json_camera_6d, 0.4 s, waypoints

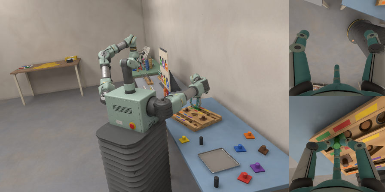R 434 84 1749, 11 92 37, -51 37 -78, 16, tips 0 -16 146, 14 8 146, -13 8 146. L -74 -239 1797, 11 92 37, 82 13 -56, 142, tips 0 82 147, 71 -41 147, -71 -41 147. Base. Camera 1648, -11 -92 -37
{"right": {"position": [0.434, 0.084, 1.749], "rotation": [0.856, 0.101, -0.508, -0.506, 0.368, -0.780], "gripper": 0.016, "thumb": [0.000, -0.016, 0.146], "index": [0.014, 0.008, 0.146], "middle": [-0.013, 0.008, 0.146]}, "left": {"position": [-0.074, -0.239, 1.797], "rotation": [0.568, -0.361, 0.740, 0.816, 0.126, -0.564], "gripper": 0.142, "thumb": [0.000, 0.082, 0.147], "index": [0.071, -0.041, 0.147], "middle": [-0.071, -0.041, 0.147]}, "base": [0.000, 0.000, 0.000]}

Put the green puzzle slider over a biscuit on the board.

{"right": {"position": [0.422, 0.077, 1.770], "rotation": [0.856, 0.101, -0.508, -0.506, 0.372, -0.779], "gripper": 0.002, "thumb": [0.000, -0.006, 0.141], "index": [-0.001, 0.001, 0.138], "middle": [0.001, 0.001, 0.138]}, "left": {"position": [-0.075, -0.239, 1.797], "rotation": [0.568, -0.362, 0.739, 0.816, 0.127, -0.564], "gripper": 0.142, "thumb": [0.000, 0.082, 0.147], "index": [0.071, -0.041, 0.147], "middle": [-0.071, -0.041, 0.147]}, "base": [0.000, 0.000, 0.000]}
